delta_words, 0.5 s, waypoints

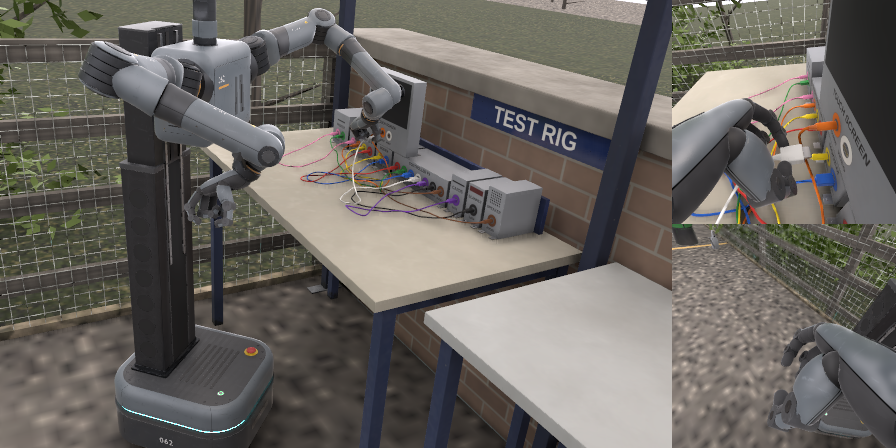R -236 578 1227, -9 88 -46, -88 15 46, 18, tips 17 23 108, 26 71 109, 6 44 75, -13 40 67. L 159 602 2045, 36 87 34, 73 -3 -69, 7, tips 17 -29 108, 25 -60 110, 6 -45 63, -14 -43 57. Base. Camera 1568, 3 41 91, 100 -7 0

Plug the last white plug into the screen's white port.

R right 0 open 1t500500500i500500500m500500500r500500500 L right 10 down 2 away 4 tipaway 0 close 7t502492497i499509495m500500499r500500499 B500500500
